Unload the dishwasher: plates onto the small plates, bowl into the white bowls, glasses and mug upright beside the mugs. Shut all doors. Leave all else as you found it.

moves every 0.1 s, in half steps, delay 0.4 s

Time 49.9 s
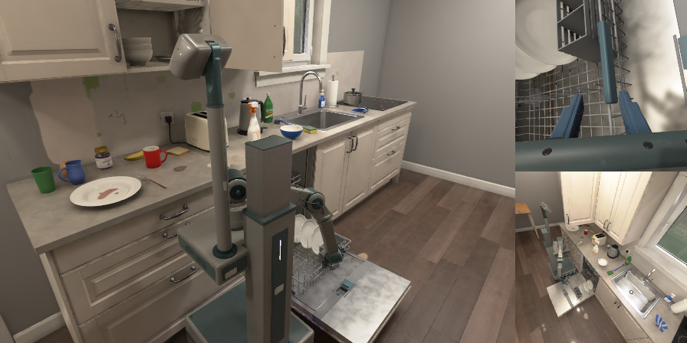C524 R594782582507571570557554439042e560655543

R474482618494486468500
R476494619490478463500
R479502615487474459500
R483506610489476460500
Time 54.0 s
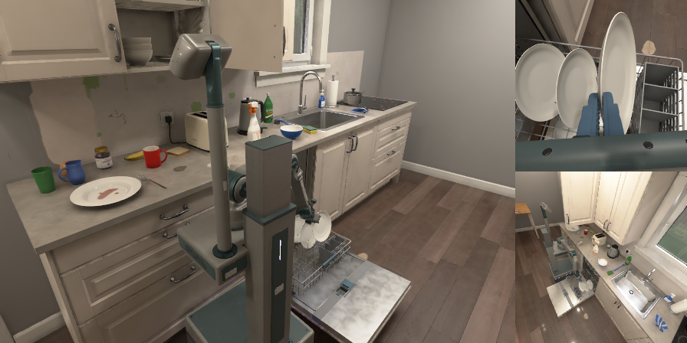C524 R585753642536571560586499450004e533631588

hold
hold
R485466488496498494500
R468432476489496490500
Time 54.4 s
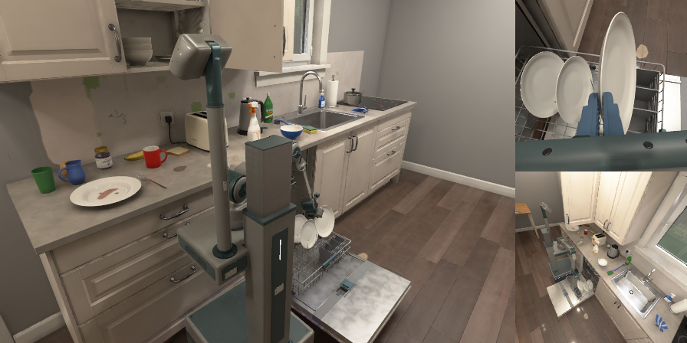C524 R587742636536571560586499450004e535619585

R451396470484494486500
R445384464481494487500
R438374464481494489500
R435372461479496493500
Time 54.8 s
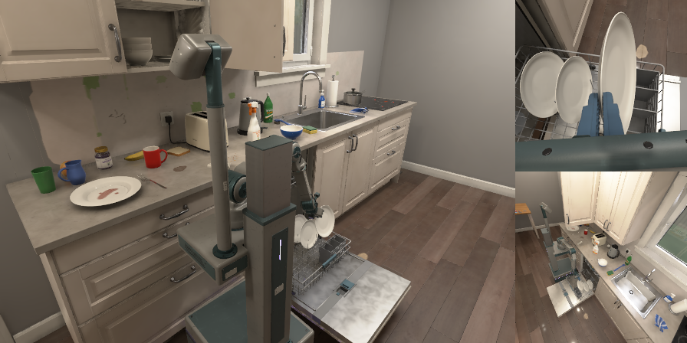C524 R585738635536572559587497450004e531612587

R430372463478498497500
R428372462477498498500
R427374462477498500500
R425376461475498500500
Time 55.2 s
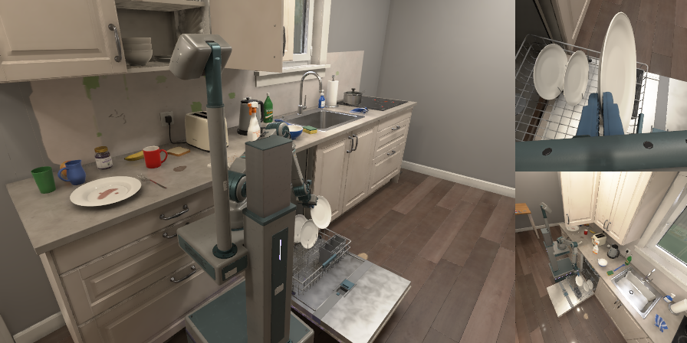C524 R573715627540577550588483455004e514585588

R422378462475498500500
R418380463475498498500
R418380463476494496500
R415382464477492494500e420432394
